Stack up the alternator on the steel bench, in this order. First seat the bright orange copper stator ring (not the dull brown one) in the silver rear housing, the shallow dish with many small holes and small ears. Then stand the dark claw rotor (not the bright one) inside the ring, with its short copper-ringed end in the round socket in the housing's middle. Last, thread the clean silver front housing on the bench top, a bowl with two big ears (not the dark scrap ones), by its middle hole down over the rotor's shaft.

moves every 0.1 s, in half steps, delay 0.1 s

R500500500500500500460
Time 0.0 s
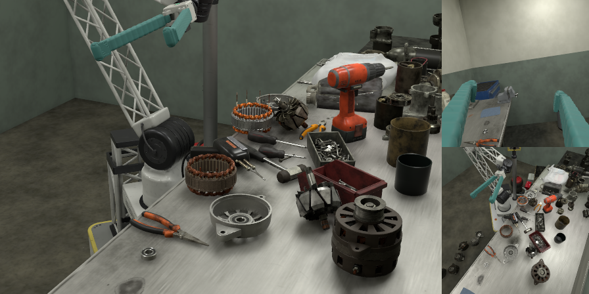C524 R443596622464507407411527536190e368560776

R510502503500500498500
R527506509500500496500
R543510512501498486500
R554514514501498470500
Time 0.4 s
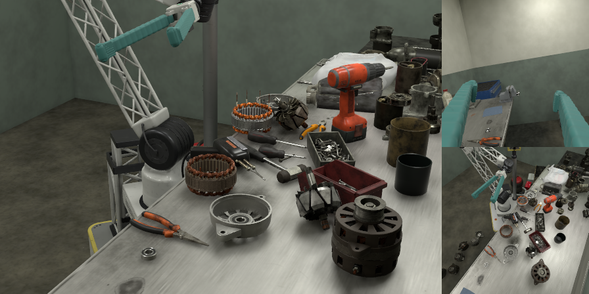C524 R446597624465508407411529536185e367559770

R560514518502498458500
R564516517503498447500
R562516520505498433500
R560516520508500421500
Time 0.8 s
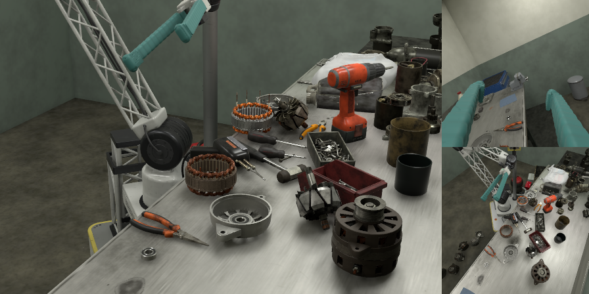C524 R459600627472519406425556534150e365557754

R556516520511504414500
R556514520513508414500
R554514520515510416500
R550514521516512422500
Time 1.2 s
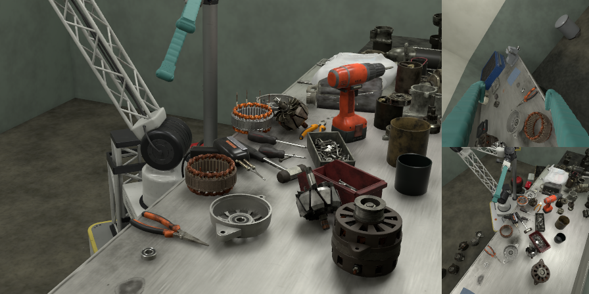C524 R471604632485540410472586543150e361560753

R542512520517512432500
R538512518516512440500
R534510517517512448500
R532510515515512454500
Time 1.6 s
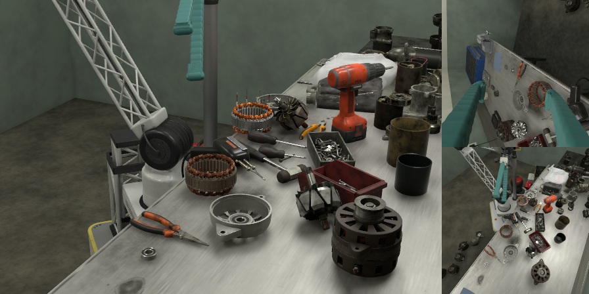C524 R479606635498555416519583553150e361562766

R528508515514512458500
R525508511514512460500
R524506516516514464500
R521506512515514466500
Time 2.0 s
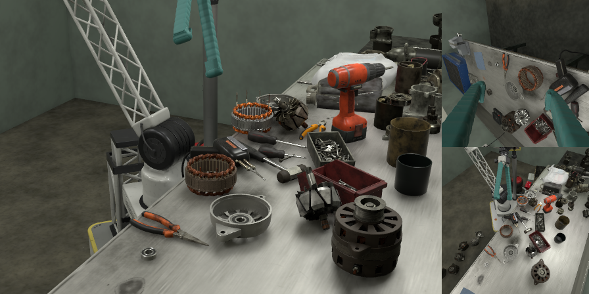C524 R485608638507563423547566559150e367562782

R521508512515514468500
R522508514515514468500
R524508514515514470500
R520508514517516470500
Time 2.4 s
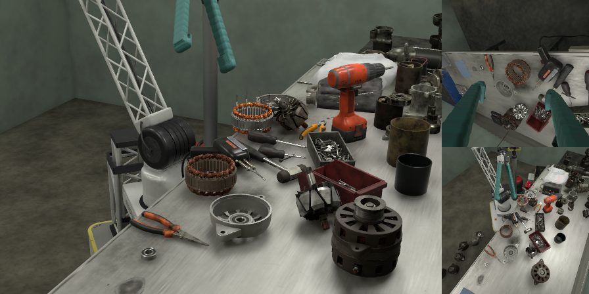C524 R490610641514569429567546559150e378562796

R522508514519516470500
R522506514519518470500
R522508514519518472500
R522510516521520472500
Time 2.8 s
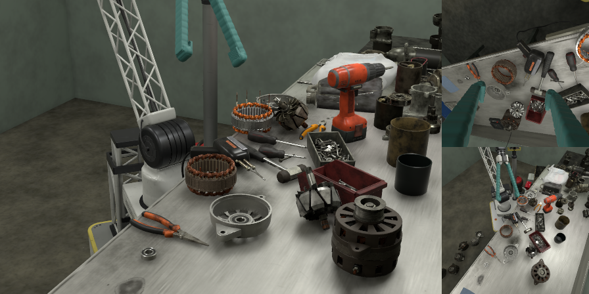C524 R494611644522575437581522554150e393561809

R522510518523522469500
R524510518525522469500
R524510520529524469500
R525512524533528468500
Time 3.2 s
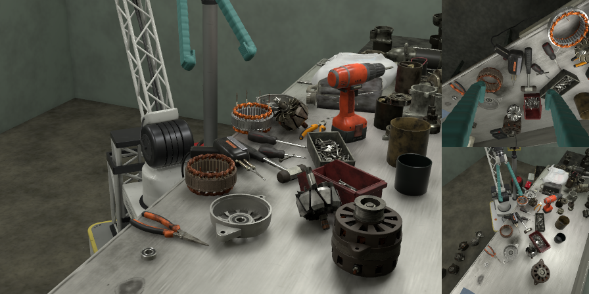C524 R499613647529579445590497544150e410559816

R525514526537532468500
R525516530541534468500
R528518533547536467500
R526520537553540468500
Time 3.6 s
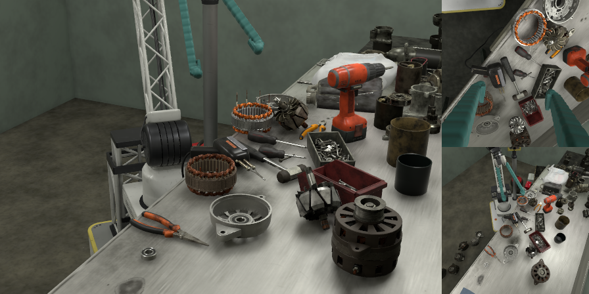C524 R505616654539583461592463513150e428555817

R523522544559544468500
R517524548563548471500
R516524553568548475500
R509526551570546479500
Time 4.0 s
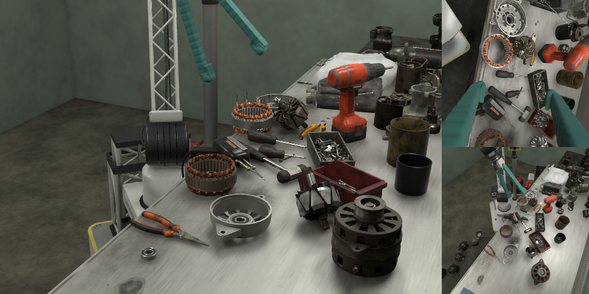C524 R509621663549585481577447465150e445550811

R510528553573546482500
R508532555573546488500
R510540561574542494500
R515552565568538499500
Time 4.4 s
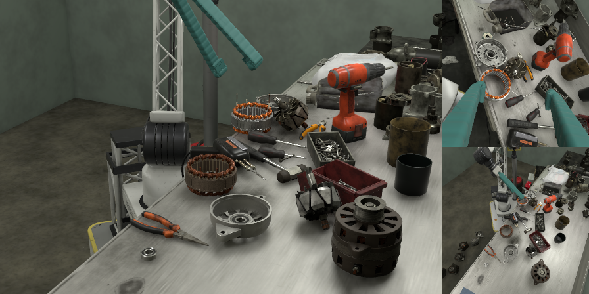C524 R511627674558581505551469420150e455545799

R518566560554528500500
R519566550536518502500
R515554529518508502500
R509534513
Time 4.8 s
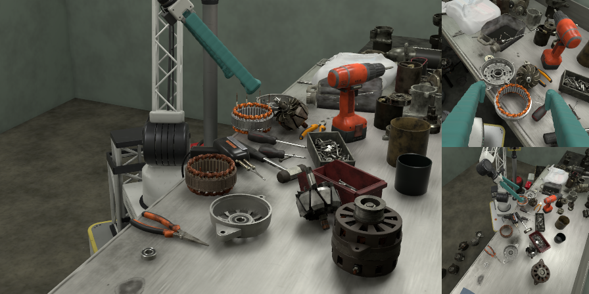C524 R515638685561577520534497406150e454542792

R504516504
hold
hold
hold
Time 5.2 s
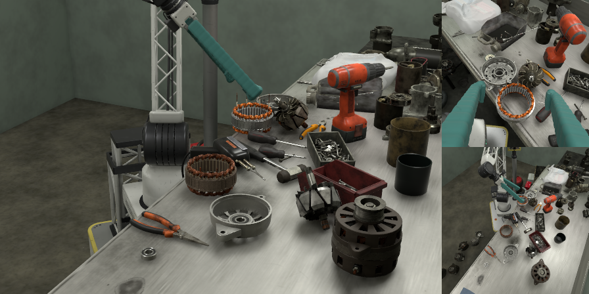C524 R516643686561577521534500406150e453542791

R506512499
R514524501
R520538500
R524548501
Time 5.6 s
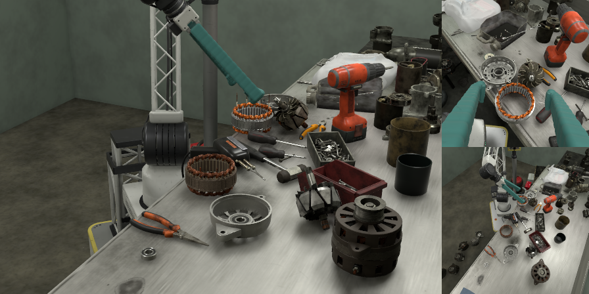C524 R518646686560577522534500406150e452542790

R524556501
R520556502
R514554503
R510550503
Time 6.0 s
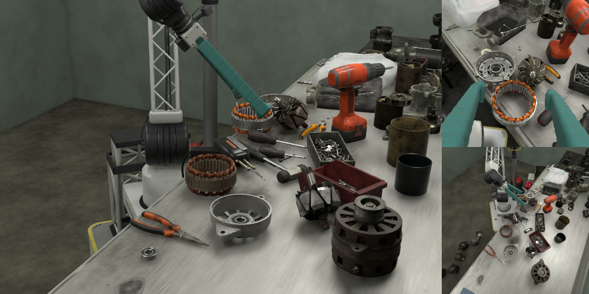C524 R523658687560577522534500406150e448541787

R506536501500500500500
R504522500
R502512498
R500504500
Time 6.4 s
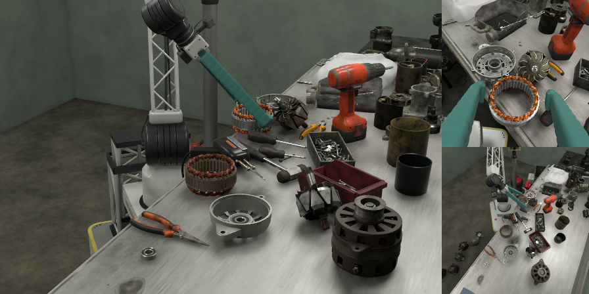C524 R524665687561576523534501406150e447540783

hold
R500498502498500500462
hold
R500500500
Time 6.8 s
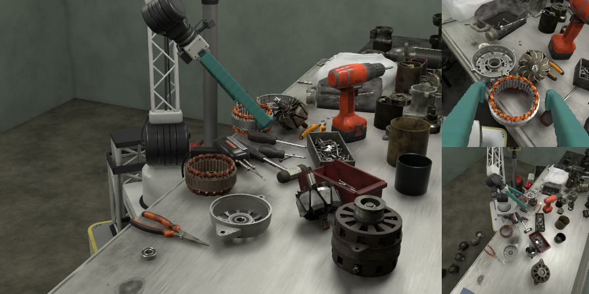C524 R524665687560577522534500406150e447540784

hold
hold
hold
hold
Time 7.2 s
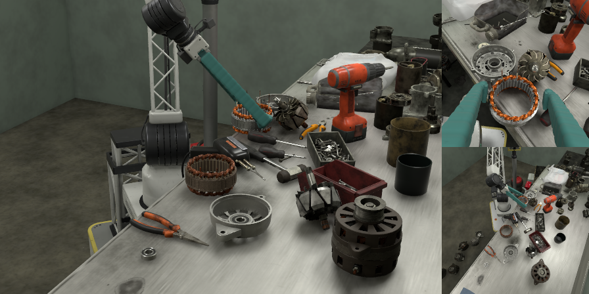C524 R524665687560577522534500406134e447540784

hold
hold
hold
hold
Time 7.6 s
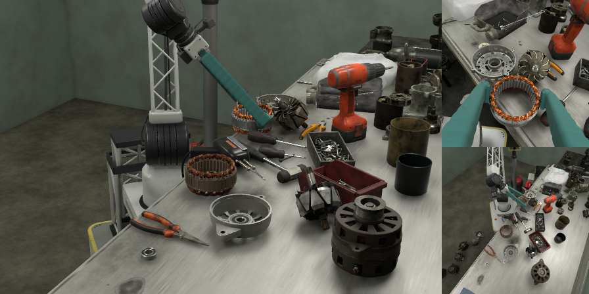C524 R524665687560577522534500406126e447540784

R500500500
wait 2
R492486503
R485466508
R473438515500494500500
R466414522500484502500
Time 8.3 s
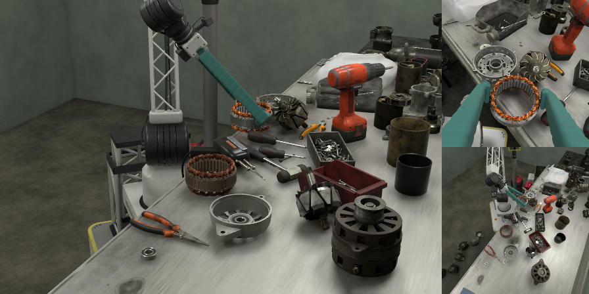C524 R523662688561576522534500406125e448541787

R471406529500474502500
R488414535502470500500
R512442537504470496500
R532466537504472496500
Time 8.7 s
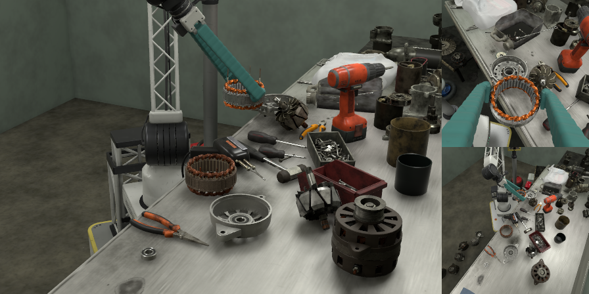C524 R518645694555578530548500412125e447541789

R542480536502476496500
R546486533502478496500
R546490533501480494500
R546494531502480496500
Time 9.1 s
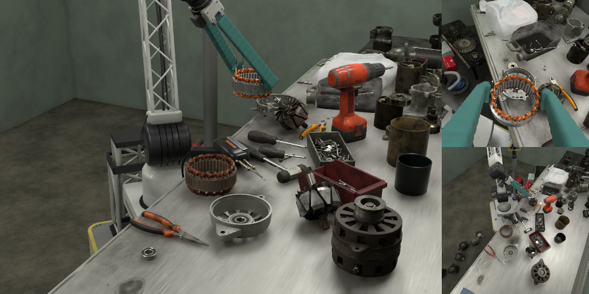C524 R524641701548578539562501422125e439540781

R546496533502480496500
R548498533502480496500
R548502535501480494500
R548518535502482496500
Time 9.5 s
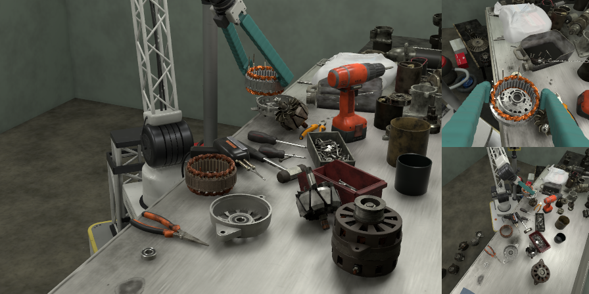C524 R536641709541578548575501434125e434538771

R546536533502486496500
R530538521
R511530507
R500514500500500498500
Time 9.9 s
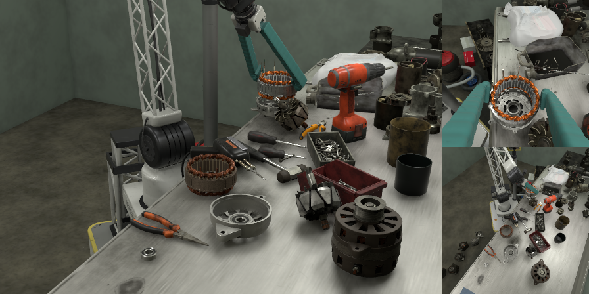C524 R545648715536577553582501443125e433536761

hold
hold
hold
hold
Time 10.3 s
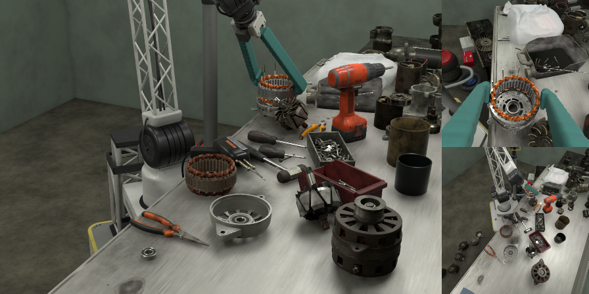C524 R545651715537577552582500443125e434536761

R500498500502502500500
R502502500502500504500
R504504500503500506500
R504506500503500506500
